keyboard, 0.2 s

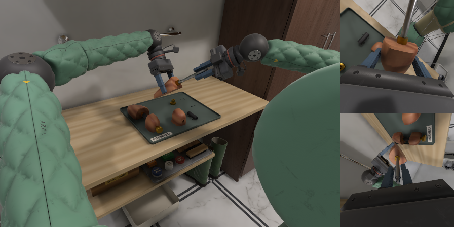R 116 278 748, -77 56 30, 14 61 -78, 22. L 12 361 785, 39 80 -45, -50 -23 -83, 83. Base. Camera 546, 2 52 85, 100 -4 0

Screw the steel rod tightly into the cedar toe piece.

R> d1 r1 s1 i17 q12 l7 L> x10
